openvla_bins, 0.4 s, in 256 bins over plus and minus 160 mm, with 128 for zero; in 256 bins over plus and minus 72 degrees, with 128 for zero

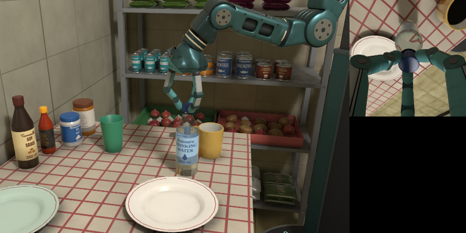R 32 -31 898, -1 93 35, 100 2 -1, 24, tips 0 -18 151, 18 11 151, -18 11 152. Camera 496, 1 -93 -36

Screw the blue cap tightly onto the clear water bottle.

128 128 129 128 128 128 36 128 128 128 128 128 128 128 128 128
